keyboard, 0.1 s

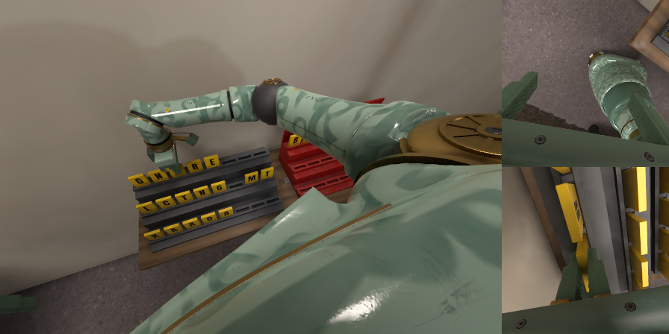R -239 496 327, 0 100 0, 31 0 -95, 8. L -427 386 -57, 0 100 0, 79 0 62, 110. Base. Head -38 56. Camera 1455, 0 83 56, 100 0 0

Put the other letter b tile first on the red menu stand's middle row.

R> r3 x8
